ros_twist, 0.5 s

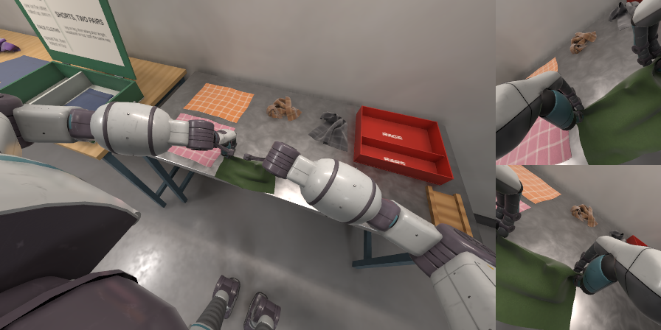R 551 84 50, -2 0 -100, 100 5 -2, 0, tips 23 53 151, 32 71 155, 6 66 152. L 536 290 48, -3 -1 -100, -100 -6 3, 0, tips 22 -51 151, 30 -69 154, 6 -69 153. Base. Head 24 57. Camera 156 29 671, 49 22 -84, 41 -91 0

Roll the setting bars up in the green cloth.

right_twist: {linear: {x: -0.026, y: -0.002, z: -0.010}, angular: {x: 0.00, y: 0.00, z: 0.00}}
right_gripper: {position: 0.000}
right_thumb: {thumb_x: -0.001, thumb_y: -0.002, thumb_z: 0.002}
right_index: {index_x: 0.000, index_y: 0.000, index_z: 0.000}
right_middle: {middle_x: 0.000, middle_y: 0.000, middle_z: 0.000}
left_twist: {linear: {x: -0.030, y: -0.002, z: -0.011}, angular: {x: 0.00, y: 0.00, z: 0.00}}
left_gripper: {position: 0.001}
left_thumb: {thumb_x: 0.001, thumb_y: -0.007, thumb_z: -0.003}
left_index: {index_x: 0.000, index_y: 0.008, index_z: -0.003}
left_middle: {middle_x: -0.001, middle_y: 0.004, middle_z: -0.002}
cmd_vel: {linear: {x: 0.000, y: 0.000}, angular: {z: 0.000}}
head: {pan: 0.00, tilt: 0.00}
